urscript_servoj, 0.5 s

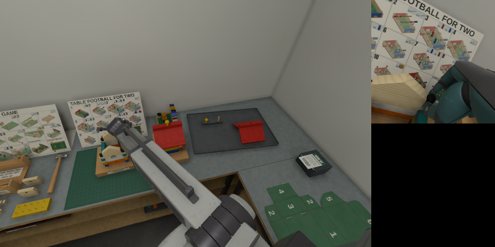R joints -7 82 101 -24 -46 56, 752 49 160, 16 15 -98, 82 -56 5, 0, tips 15 36 121, 16 64 122, 7 32 71, -8 29 65, -17 31 57. Torso joints 713. Base. Head -36 46. Camera 19 125 912, 56 -40 -72, -58 -81 0
servoj([-0.1195, 1.4242, 0.101, -0.4210, -0.7998, 0.9846])
rq_move(255)
set_thumb([0.015, 0.036, 0.121])
set_index([0.016, 0.064, 0.122])
set_middle([0.007, 0.032, 0.071])
set_ring([-0.008, 0.029, 0.065])
set_little([-0.017, 0.031, 0.057])
set_torso([0.713])
set_base([0.000, 0.000, 0.0000])
set_head([-0.6216, 0.8083])

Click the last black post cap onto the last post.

servoj([-0.1198, 1.4143, 0.103, -0.4253, -0.7911, 0.9905])
set_thumb([0.016, 0.046, 0.118])
set_index([0.017, 0.055, 0.121])
set_ring([-0.008, 0.029, 0.063])
set_little([-0.016, 0.031, 0.057])
set_base([0.000, 0.000, 0.0004])
set_head([-0.6199, 0.8094])
